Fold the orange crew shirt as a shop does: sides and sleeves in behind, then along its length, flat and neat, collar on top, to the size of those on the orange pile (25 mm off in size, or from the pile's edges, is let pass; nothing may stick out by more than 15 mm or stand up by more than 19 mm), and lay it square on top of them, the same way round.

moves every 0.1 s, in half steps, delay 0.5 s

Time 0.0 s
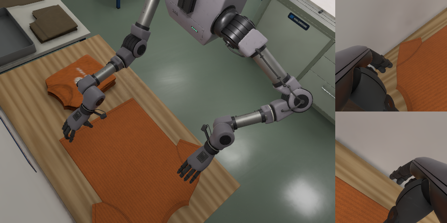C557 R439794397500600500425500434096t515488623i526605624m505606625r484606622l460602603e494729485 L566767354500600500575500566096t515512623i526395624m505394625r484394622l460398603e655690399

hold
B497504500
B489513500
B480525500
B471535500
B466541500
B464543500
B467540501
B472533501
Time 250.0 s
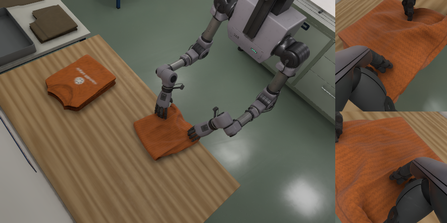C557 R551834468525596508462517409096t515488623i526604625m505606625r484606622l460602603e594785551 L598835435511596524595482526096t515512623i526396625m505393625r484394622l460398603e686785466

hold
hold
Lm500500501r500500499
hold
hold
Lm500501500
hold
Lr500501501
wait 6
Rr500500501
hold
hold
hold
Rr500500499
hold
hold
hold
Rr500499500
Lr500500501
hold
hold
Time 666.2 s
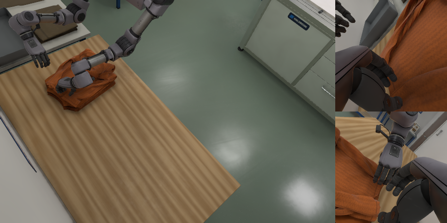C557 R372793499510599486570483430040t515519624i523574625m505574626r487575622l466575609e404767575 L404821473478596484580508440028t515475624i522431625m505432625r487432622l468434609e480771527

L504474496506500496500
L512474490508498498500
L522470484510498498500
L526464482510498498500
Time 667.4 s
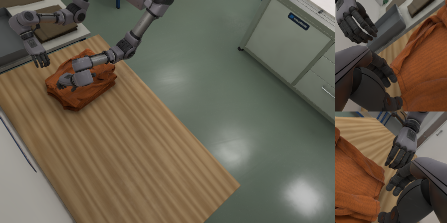C557 R372793499510599486570483430040t515519624i523574625m505574626r487575622l466575609e404767575 L412802467485599500581513443026t515474624i522432625m505433625r487432622l468432609e482768516

hold
hold
R502520494508498496500t500502500i500499500m500498500r500498500l501497500
R506540492516498492500t500505500i500495500m500495500r500495500l501495500
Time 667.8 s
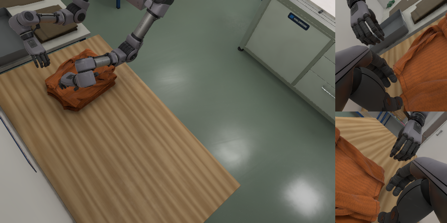C557 R372793499510599486570483430040t515519624i523574625m505574626r487575622l466575609e404767575 L416796465486599505582515445026t515474624i522432625m505433625r487432622l468432609e484767511

R508548490518496492500 L500500500
R508548490518496492500i500498500m500499500
R506546490518496492500t501511498i500495499m500497499
R506546490518496494500t500501500i500499500m500499500
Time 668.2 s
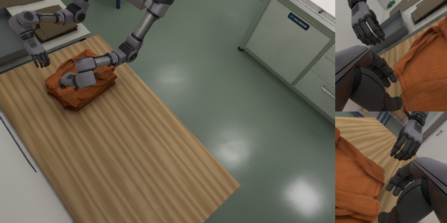C557 R372795499511599488570484430039t515520624i523574625m505574626r487574622l466575609e403766574 L416796465486599506582515445026t515474624i522432625m505433625r487432622l468432609e484767511

R506546488518498494500t500498500
R508546488518498492500t499495501m500501500
R504534494
R502522500
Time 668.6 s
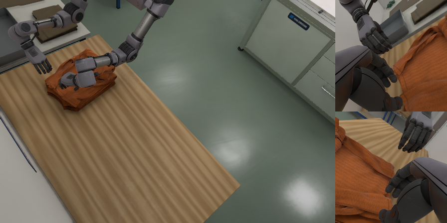C557 R374805497518598503571489430029t515526624i523570625m505570625r487570622l467570609e402760568 L416797465486599505582515445026t515474624i522432625m505433625r487432622l468432609e484767511

R502522502
R502524500
R498520498
R498518500
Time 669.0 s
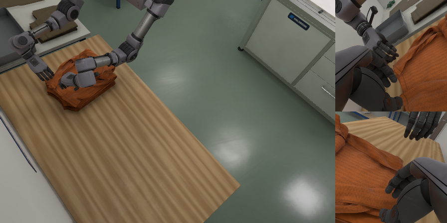C557 R376814496523596514572493431029t515525624i522569625m505569625r487570622l467570609e398752561 L416796465486599505582515445026t515474624i522432625m505433625r487432622l468432609e484767511

R500510500
hold
hold
hold
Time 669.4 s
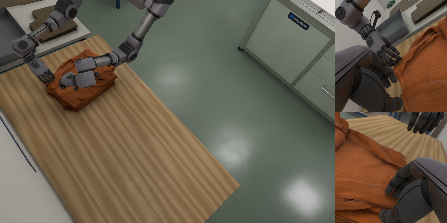C557 R376819496523596514572493431030t515524624i522569625m505569625r487570622l467570609e396748558 L416796465486599505582515445026t515474624i522432625m505433625r487432622l468432609e484767511

hold
hold
hold
R502500502
hold
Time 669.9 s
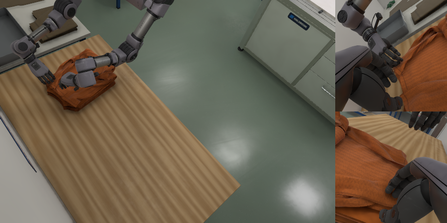C557 R376820496523596514572493431030t515524624i522569625m505569625r487570622l467570609e396747558 L416796465486599505582515445026t515474624i522432625m505433625r487432622l468432609e484767511

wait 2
R498500500488502498500
R496500504476502496500
R496502510470504496500
R496500506468504496500
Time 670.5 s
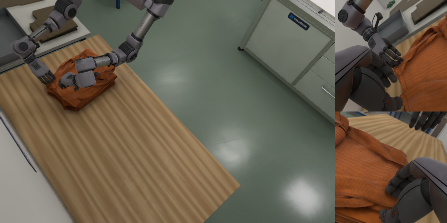C557 R376820496523596514572493431030t515524624i522569625m505569625r487570622l467570609e396748558 L416797465486599505582515445026t515474624i522432625m505433625r487432622l468432609e484767511

R498500506468504496500
R496500504470504496500
R498504504482502496500
R500508500
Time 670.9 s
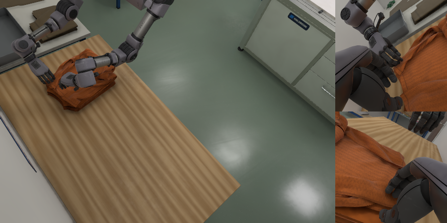C557 R376820496524597503571484431030t515524624i522569625m505569625r487570622l467570609e398757566 L416796465486599506582515445026t515474624i522432625m505433625r487432622l468432609e484767511

R502510498
R502508498
hold
hold
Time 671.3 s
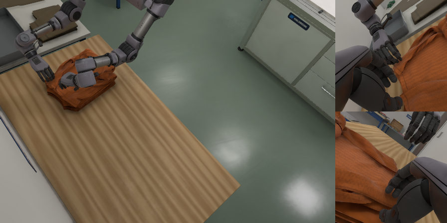C557 R375820496526595481568468434030t515524624i522569625m505569625r487570622l467570609e398763574 L416797465486599506582515445026t515474624i522432625m505433625r487432622l468432609e484767511

R500500500
hold
Rt500502500i500499500m500499500r500498500l500499500
R502502498t500506500i500496500m500495500r500495500l501495500
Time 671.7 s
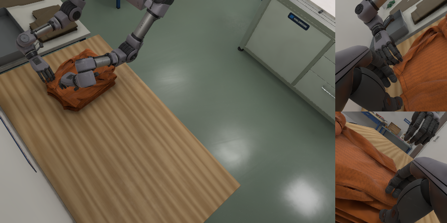C557 R376822496527594480568467435030t515524624i522569625m505569625r487570622l467570609e398762573 L416797465486599505582515445026t515474624i522432625m505433625r487432622l468432609e484767511

R504502496
R506502496t500505500i500496500m500495500r500495500l501496500
R506502498t500504500i500495500m500495500r500495500l501496500
R504502498t500504500m500495500r500495500l501496500
R504502496t500505500i500495500m500495500r500495500l501496500
R506502496t500505500i500495500m500495500r500495500l501496500
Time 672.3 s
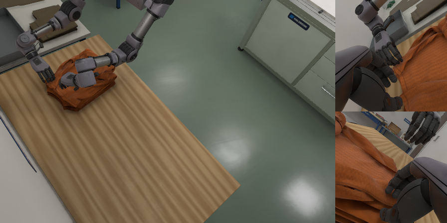C557 R376822496527594480568467435022t515529625i522566625m505566625r488566622l468566609e398762573 L416796465486599505582515445026t515474624i522432625m505433625r487432622l468432609e484767511

R506502498t500505500i500495500m500495500r500495500l501496500
R506502498t500505500i500495500m500495500r500495500l501496500
R504502496t500505500i499495500m500495500r500495500l501496500
Rt500506500i499494500m500495500r500495500l501496500
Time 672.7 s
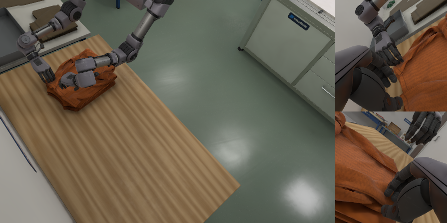C557 R377823495527594480568467435012t515534625i522561625m505560625r488560622l469562609e399762572 L416796465486599505582515445026t515474624i522432625m505433625r487432622l468432609e484767511

Rt500507500i499494500m500495500r500495500l501496500
R502500500t500507499i499493498m500494499r500495500l501496500
Rt501508498m500497499l501495500
Rt502518493i499489496m500494498l501495500
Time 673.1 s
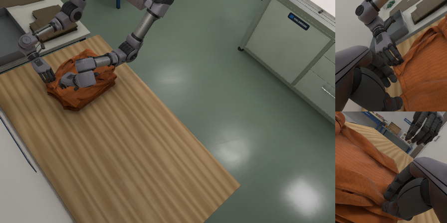C557 R378823494527594480568467435002t515538625i521556626m505555625r489555622l470557609e400763572 L416796465486599505582515445026t515474624i522432625m505433625r487432622l468432609e484767511

Rt505530487i499485494m500492496r500499500
Rt505533485i499484493m500491496
Rm500491495
hold
